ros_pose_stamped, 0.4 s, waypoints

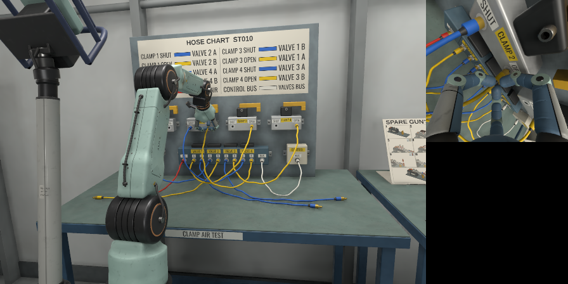R 646 -68 258, 67 1 -74, 37 -87 33, 8, tips 0 -11 133, 12 7 130, -10 5 133. Base. Camera -699 -310 463, 97 16 -19, 15 -99 -4
pose: {position: {x: 0.6456, y: -0.0682, z: 0.2584}, orientation: {x: 0.902, y: 0.242, z: 0.347, w: 0.090}}
gripper: {position: 0.0078}
thumb: {thumb_x: 0.0000, thumb_y: -0.0111, thumb_z: 0.1328}
index: {index_x: 0.0117, index_y: 0.0069, index_z: 0.1298}
middle: {middle_x: -0.0101, middle_y: 0.0046, middle_z: 0.1329}
base: {forward: 0.0000, left: 0.0000, turn_left: 0.000}

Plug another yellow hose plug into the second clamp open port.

pose: {position: {x: 0.6600, y: -0.0683, z: 0.2553}, orientation: {x: 0.901, y: 0.242, z: 0.348, w: 0.091}}
gripper: {position: 0.0000}
thumb: {thumb_x: 0.0000, thumb_y: -0.0057, thumb_z: 0.1306}
index: {index_x: 0.0116, index_y: 0.0073, index_z: 0.1301}
middle: {middle_x: -0.0029, middle_y: 0.0011, middle_z: 0.1294}
base: {forward: 0.0001, left: 0.0000, turn_left: 0.000}
